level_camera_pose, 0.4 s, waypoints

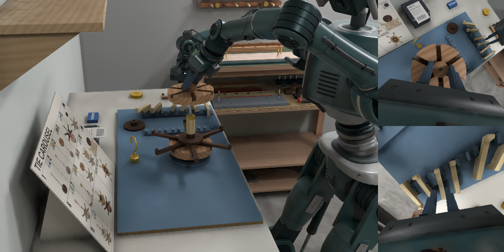R -11 682 1636, -1 100 -1, -99 -1 15, 22. L 6 490 1276, -44 84 32, 60 0 80, 36. Base. Camera 756, 0 44 90, 100 -1 0
R497671659499600499401499515022 L502623569456584532560500580036 B500500500

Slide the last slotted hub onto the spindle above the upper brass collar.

L502625569455583533560501580000
